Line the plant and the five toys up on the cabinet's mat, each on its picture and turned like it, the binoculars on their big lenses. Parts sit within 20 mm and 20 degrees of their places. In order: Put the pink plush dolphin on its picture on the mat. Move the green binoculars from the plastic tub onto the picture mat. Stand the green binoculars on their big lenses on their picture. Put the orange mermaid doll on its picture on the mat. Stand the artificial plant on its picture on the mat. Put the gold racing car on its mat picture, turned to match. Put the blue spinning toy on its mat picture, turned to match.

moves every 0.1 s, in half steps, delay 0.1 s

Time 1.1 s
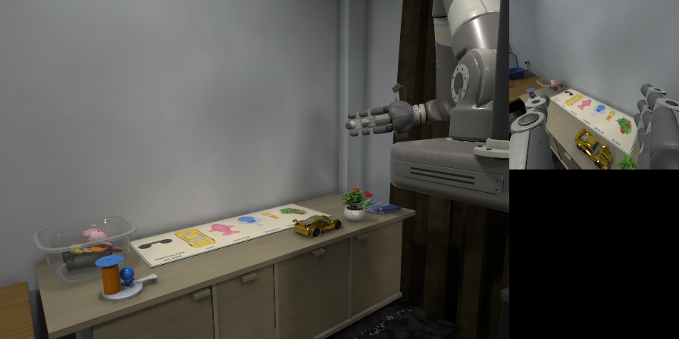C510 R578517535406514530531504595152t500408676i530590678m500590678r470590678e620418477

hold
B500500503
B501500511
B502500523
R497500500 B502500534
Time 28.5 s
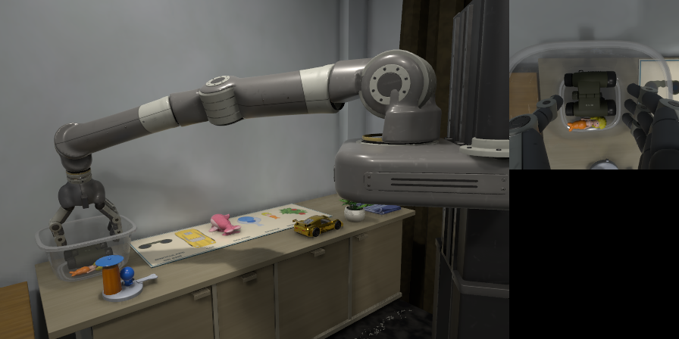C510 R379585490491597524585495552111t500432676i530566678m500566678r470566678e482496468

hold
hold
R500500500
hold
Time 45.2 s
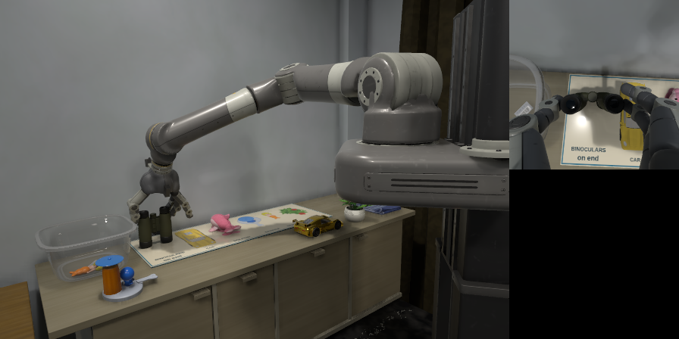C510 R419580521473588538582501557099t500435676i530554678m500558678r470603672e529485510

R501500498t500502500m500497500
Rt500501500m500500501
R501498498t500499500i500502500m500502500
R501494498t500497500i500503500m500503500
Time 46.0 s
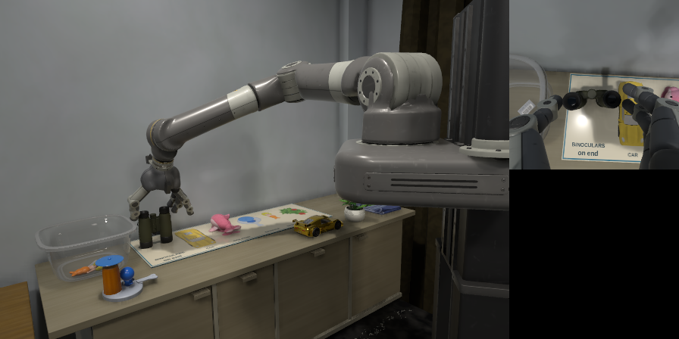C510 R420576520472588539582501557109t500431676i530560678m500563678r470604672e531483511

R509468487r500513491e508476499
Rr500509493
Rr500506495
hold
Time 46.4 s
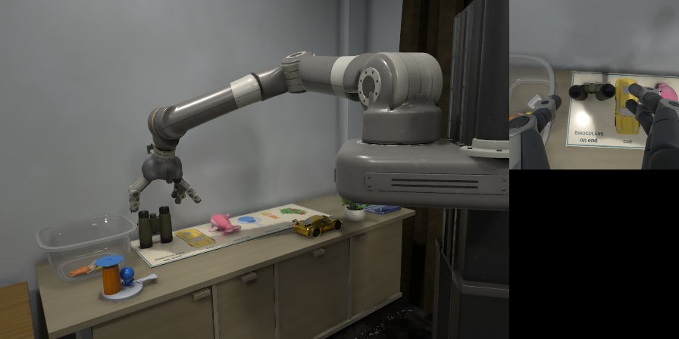C510 R422569517472588539582501557116t500429676i530568678m500568678r470621660e533477511

hold
Rt500496501i500503500m500504501r500496503
Rt500490502i500510501m500509501r500486511
Rt500486502i500517500m500512501r500475516
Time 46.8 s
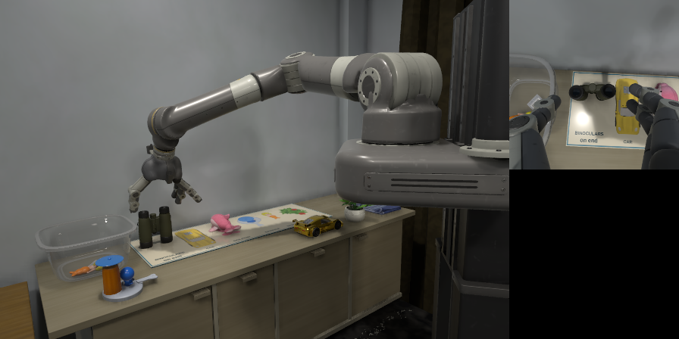C510 R422570517473588539582500557121t500427676i530570679m500571679r470621660e533477511

Rt500483500i500517500m500513501r500473516
Ri500512499m500508500r500480510
Rt500492498m500509499
Rt500497499
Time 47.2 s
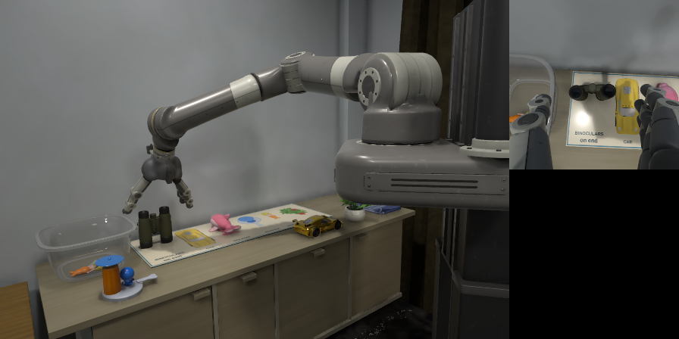C510 R422570517473588539582500557152t500409677i530590678m500585679r470593677e533477511

Rm500504499
R498498496498502499500t500503500i500495500m500496500r500494501
R494494479495506496500t500512500i500488500m500488500r500487501
R490492462495512493500i500488500m500489500r500487501
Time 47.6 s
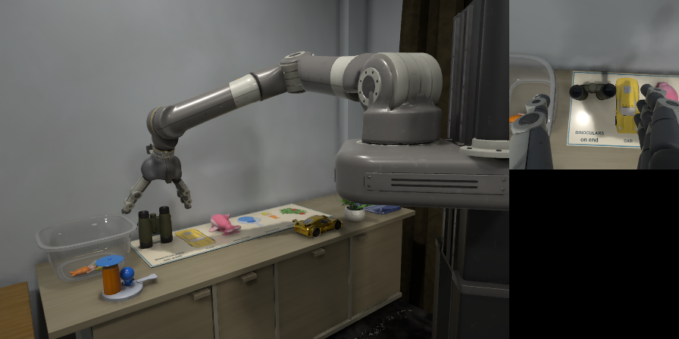C510 R422569516474589538583500556152t500410677i530587678m500587679r470588678e532477510

R486496454492518488500t500509499i500491499m500491499r500491499
R483500452487524484500t500503499m500497499r500497499e435494465
R484502454485528484500t500499500i500498500m500498500r500499500e433502464
R485504459483528483500t500500499e439506464
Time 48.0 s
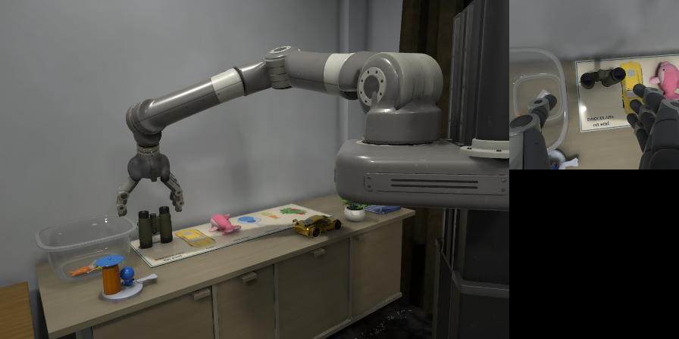C510 R419569506488593534590496543133t500420676i530576678m500576678r470576678e521474505

R489506464482528484500t500500499e445510466
R490508465483528486500t500503500i500498500m500497500r500497500e449512467
R490506468482528487500i500499500m500499500r500499500e455512470
R489506470481528489500t500504501i500498500m500499500e461516472
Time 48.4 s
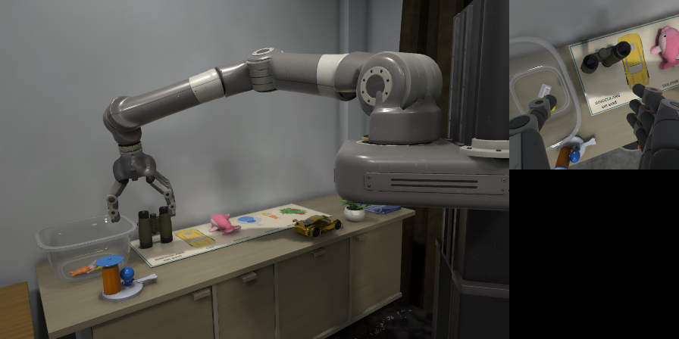C510 R417570497505597522597490523131t500421676i530575678m500574678r470575679e509476497

R491506471481528489500t500501500i500501500m500501500e464524475
R493508471479530490500
R492508472478530492500
R492508472480528493500
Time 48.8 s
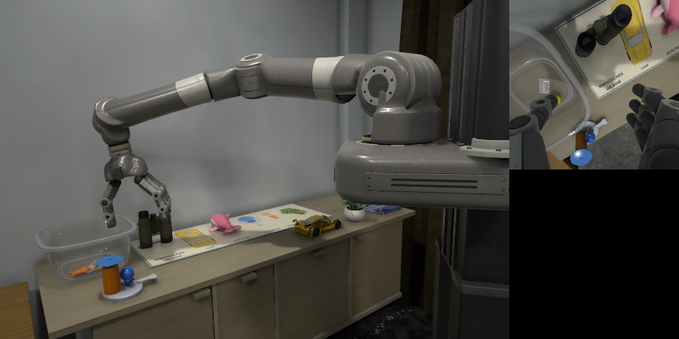C510 R415572490516599504599484502129t500422676i530575678m500575678r470575679e501480492

R493508471478528495500
R495510469477528496500
R496510471479528497500e497532503
R495510469479528497500e506540508
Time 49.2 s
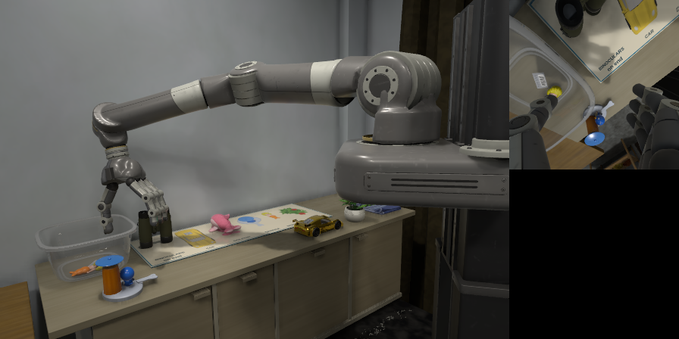C510 R414574483518597484596479483130t500422676i530575678m500575678r470575679e498485489

R494512466477528499500e514546514
R494514466477528502500e520546520
R496518462476528503500e523540522
R494522458479526503500e526532519
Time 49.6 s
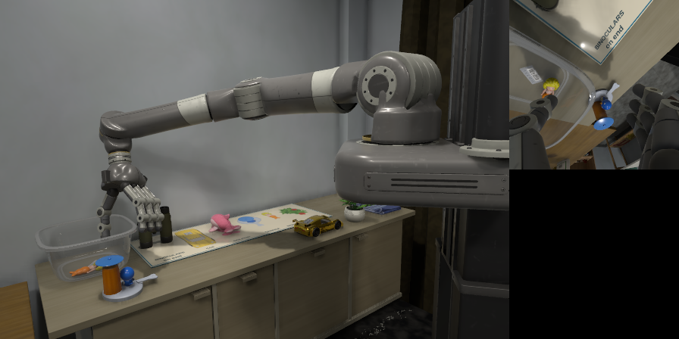C510 R412577475512592464591475466130t500422676i530575678m500575678r470575679e500495492

R494524464485522503500e518530516
R498524472487516502500e515526513
R500516484
hold
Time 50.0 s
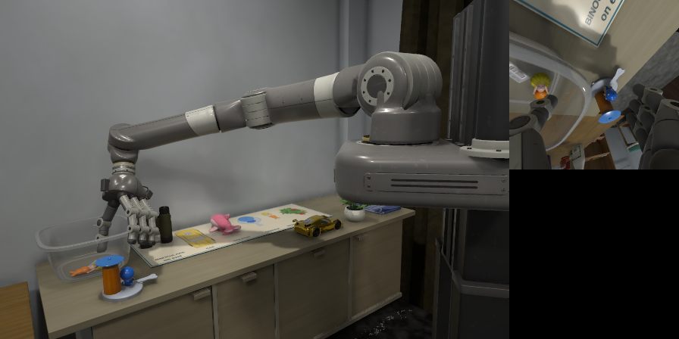C510 R411582467505588453585472456130t500422676i530575678m500575678r470575679e505501495

R500500500499500502500
hold
R500502500
R503514497
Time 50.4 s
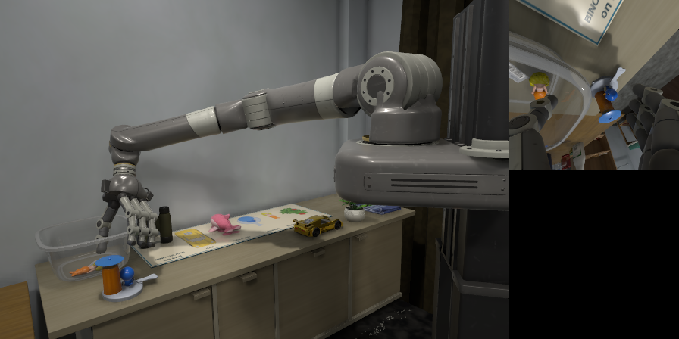C510 R411582467504588452586472456130t500422676i530575678m500575678r470575679e505502496

R502528494
R501536493
R499536492
R501528493
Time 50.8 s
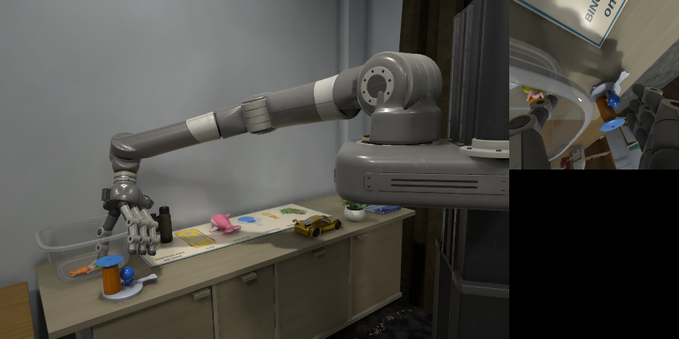C510 R411588466504588452586472456130t500422676i530575678m500575678r470575679e505505495

R501520496
R493512505
R486504514
R479498522
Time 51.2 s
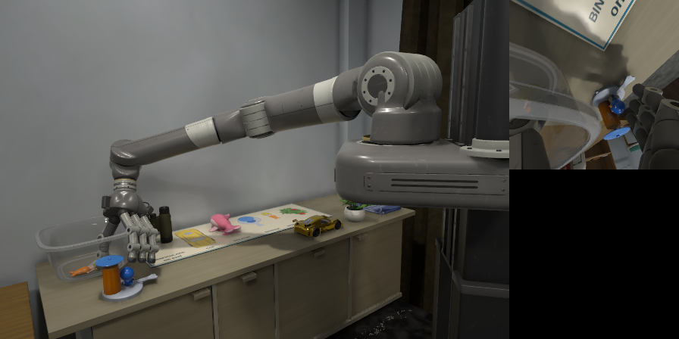C510 R410592466504588452586472456130t500422676i530575678m500575678r470575679e504507494

R476498525e480512475
R479500522e480520475
R483502517e481514476
R489500509e489506485
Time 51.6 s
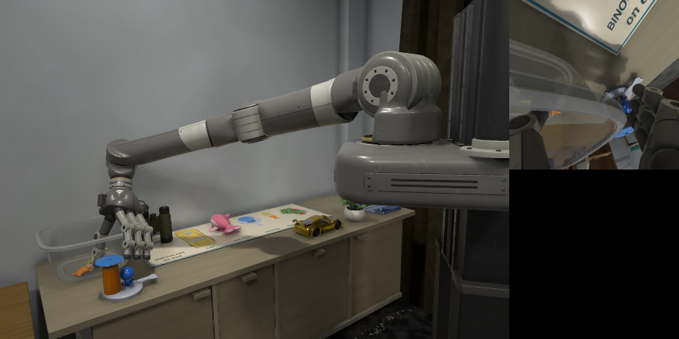C510 R406592471504587452586472457130t500422676i530575678m500575678r470575679e499510488

hold
hold
hold
hold
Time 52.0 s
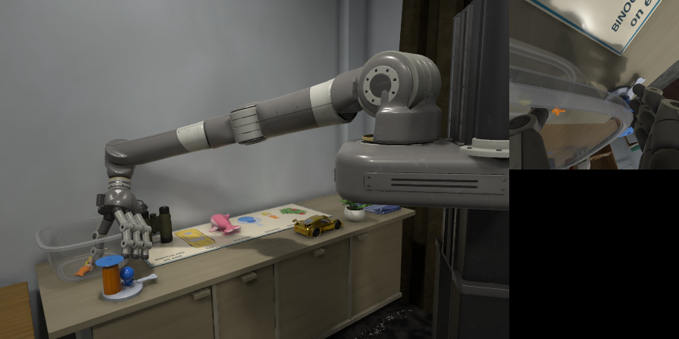C510 R405592472504588452586472456130t500422676i530575678m500575678r470575679e497511486

R500476500t500509500i500492500m500492500r500493500
R499450502502500501500t500512500i500488500m500489500r500489500
R497434503506496502500t500511500i500488500m500489500r500489500
R492434503510492503500t500507500i500488500m500489500r500489500
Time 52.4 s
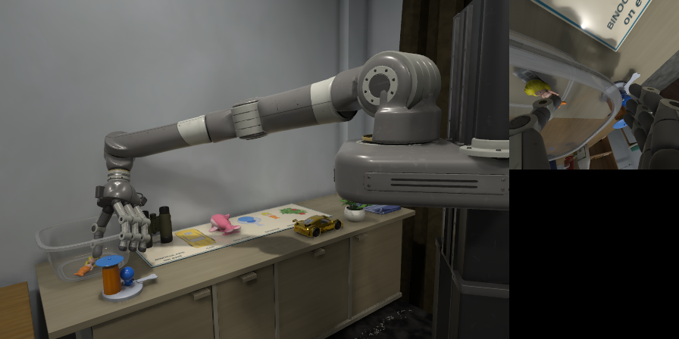C510 R405585472503588453586473456113t500430676i530566678m500567678r470567679e498508488

R482438506519486506500t500505500i500488500m500489500r500489500
R474444509526482506500t500505500i500488500m500489500r500489500
R467454511530480505500t500507500i500488500m500488500r500489500
R461464514530478505500t500509500i500488500m500488500r500489500
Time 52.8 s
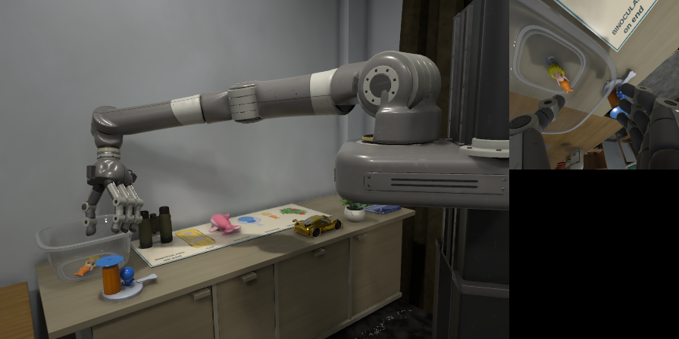C510 R400572474504595468591484463095t500436676i530552678m500554678r470554678e496497488

R459476517530478505500t500510500i500488500m500488500r500488500
R458484519530478505500t500510500i500488500m500488500r500488500
R458494519530478505500t500510500i500495500m500489500r500488500
R458506519532480506500t500511500i500495500m500495500r500494500
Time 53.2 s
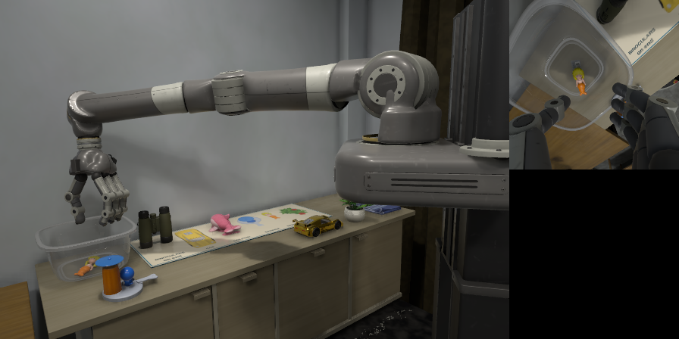C510 R391567479505599491597493477070t500447676i530538678m500540678r470540679e487491477

R464528517530480505500t500512500i500496500m500496500r500496500
R474544515529480503500t500512500
R484550510523486504500t500502499m500497499r500497499
R492544506516492503500t500509498i500494499m500494499r500494499
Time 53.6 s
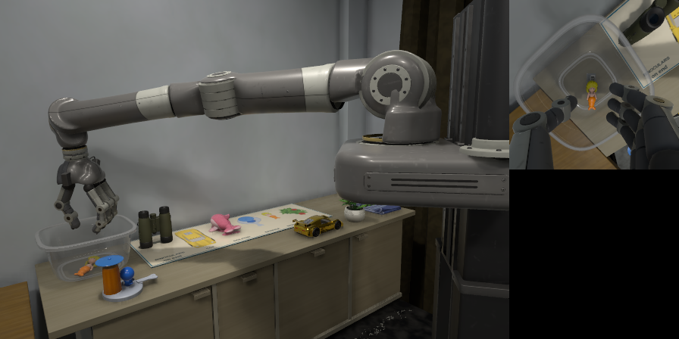C510 R384573483502599513600499491052t500459676i530534678m500534678r470535679e481493467

R497528503507494501500t500502500i500499500m500499500r500499500
R500510500t500508499i500497500m500498500r500497500
Rt500501500i500503500m500503500r500502500
Rt500501500r500502500
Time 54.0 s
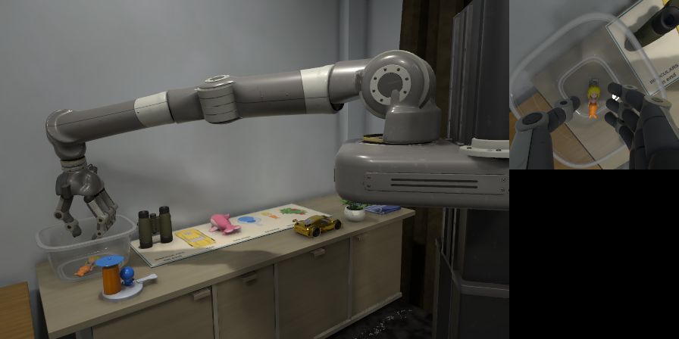C510 R384578483501598517600500494044t500464675i530531678m500532678r470532678e481495466

R502504501
R502520501500502500500
R502536501
R502552504500502500500
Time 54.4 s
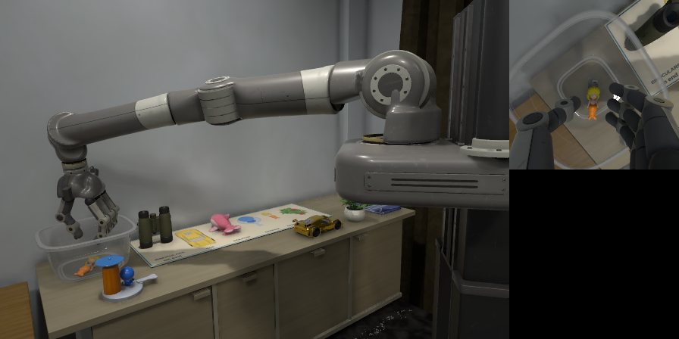C510 R384581484501598517600500493047t500464675i530534678m500534678r470534678e481496466

R502560504
R500558506
R500548503
R500536503
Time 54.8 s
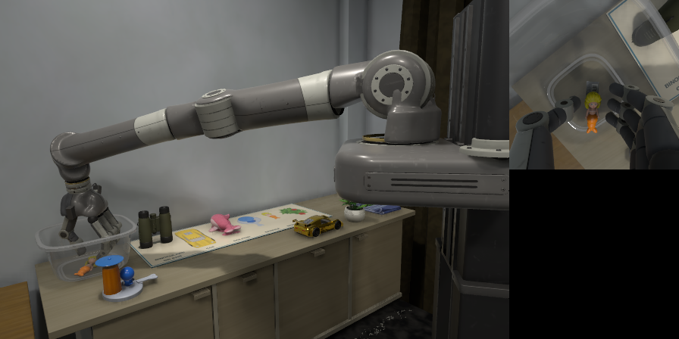C510 R384593485501599517600500493047t500464675i530534678m500534678r470534678e479504462

R500526503
R499512502
R500504500
hold
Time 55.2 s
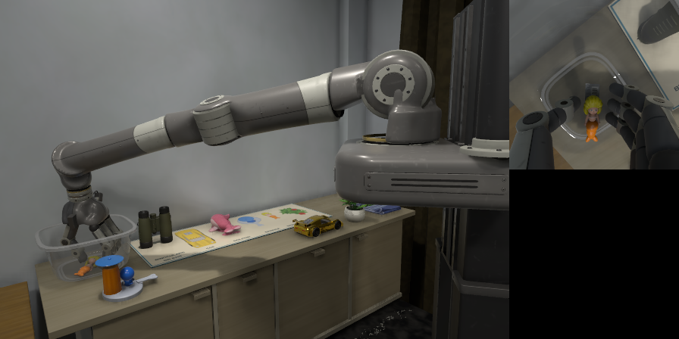C510 R384598485501598517600500493047t500464675i530534678m500534678r470534678e479507459

hold
Rt500503500i500496500m500496500r500497500
R500500500t500511500i500489500m500489500r500489500
Ri500489500m500489500
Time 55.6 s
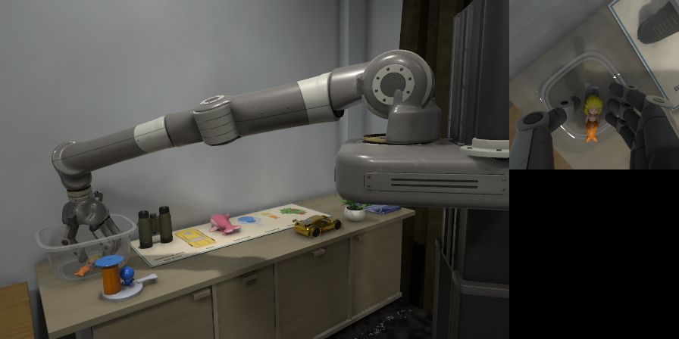C510 R384598485501598517600500493044t500465675i530532678m500532678r470533678e479507460

R499500502t500511500i500490500m500490500r500490500
Rt500501500i500500499m500499500r500501500
Rt500504498i500500499m500497498r500501499
Rt500508497i500499499m500494498r500499499
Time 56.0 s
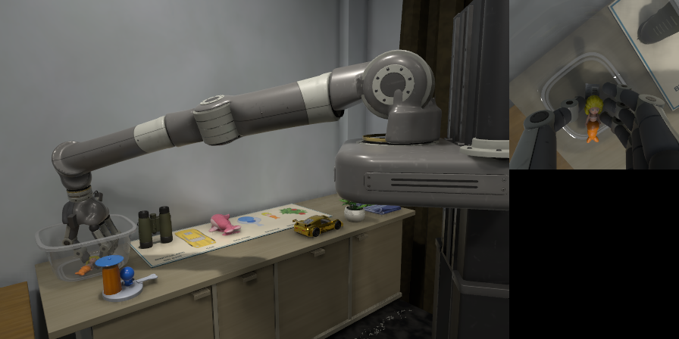C510 R384598485501598517600500493031t500473676i530523677m500527679r470524678e479507460

Rm500494498
Rt500509497i500496499m500491497r500496499
Rt500508498m500490498
R500496500i500497500m500489497r500497500
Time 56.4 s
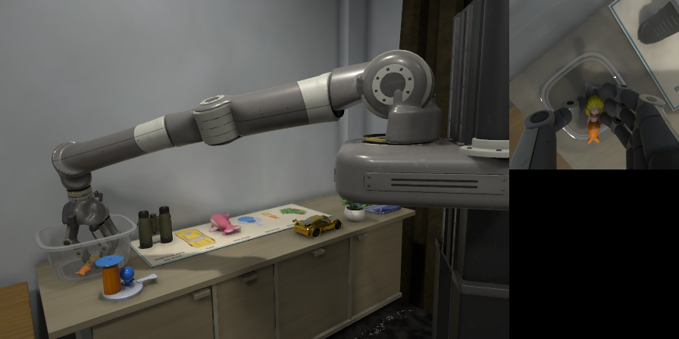C510 R384598485501598517600500493029t500475675i530521676m500528678r470521677e479507460

R500478500
R500456500m500487497
R500430500t500507498i500498500r500498500e506466526
R505414504
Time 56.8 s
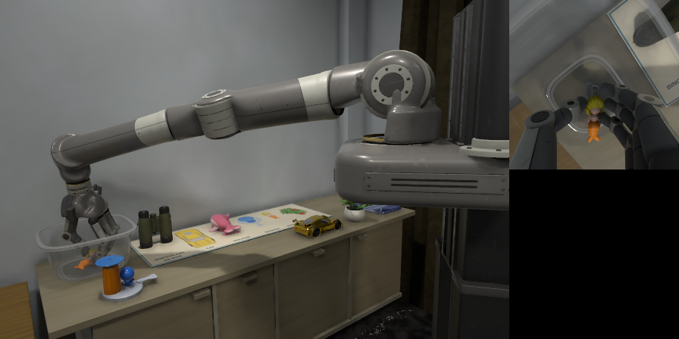C510 R384591485501598518600500493029t500476675i530519677m500528679r470520677e479504462

R524414518
R547424537t500509498m500486496r500498499
R565438553
R573448559
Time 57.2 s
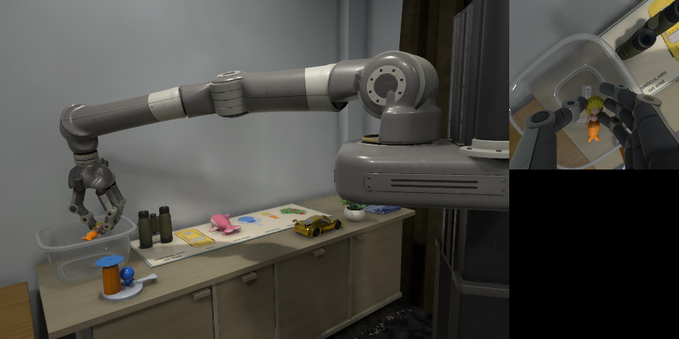C510 R391573491500598518600501493029t500476675i530517676m500528679r470519677e487492476

R577452561
R579454562e575464569
R579456565e574468561
R579460565e574468552
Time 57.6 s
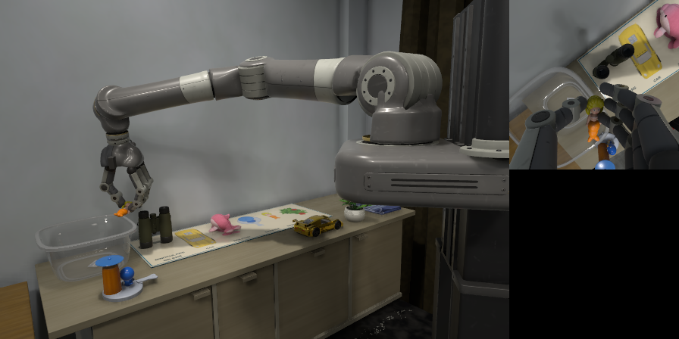C510 R408563504500598518600501493029t500476675i530517676m500528679r470519677e503481494

R580464566500496497500e578470548
R582470567503490497500e580478545
R581476569504484498500e586482541
R582482567504480498500e588490538
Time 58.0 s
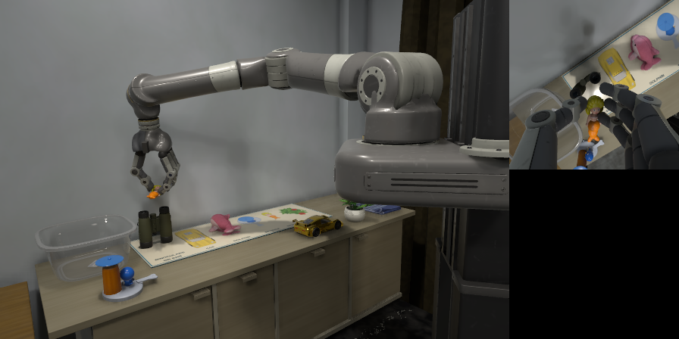C510 R426555519500598520600501498029t500476675i530517676m500528679r470519677e521475505

R582484570504478498500e591498535
R584492571504476498500e593508532
R581498572506474500500
R581504572507474501500
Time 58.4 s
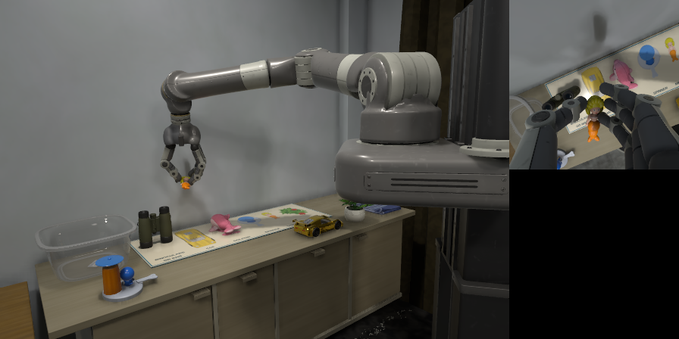C510 R444552534496597523599500517029t500476675i530517676m500528679r470519677e542474513

R582508570509474502500m500485495r500499500e602528519
R582512570510472503500e603540514
R579516570512474505500e604544507
R579518570512476505500e599546501
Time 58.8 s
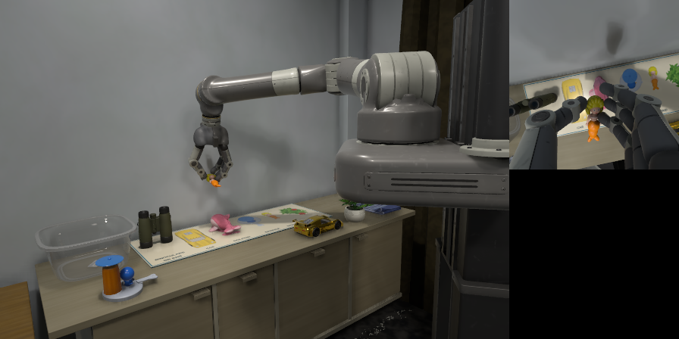C510 R462554550488595528593500537028t500476675i530517676m500528679r470519677e565480517

R579522570512478505500e597548494
R578524572510480506500e591554488
R577526571507482504500
R578528572506488502500e564544484
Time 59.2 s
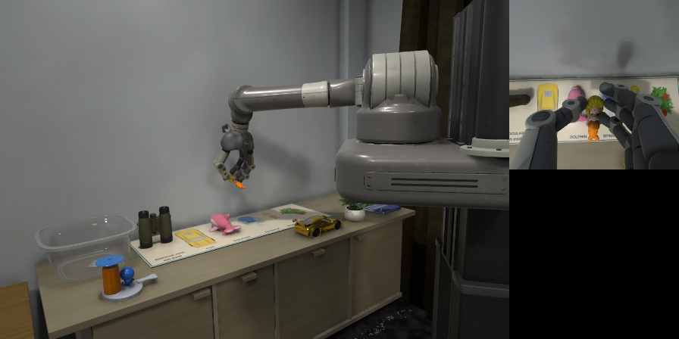C510 R480559566479592533585500552028t500476675i530517676m500528679r470519677e587491516

R577528571503494503500e558544481
R577530571e546534484
R577532571e532530488
R570536565e527534486
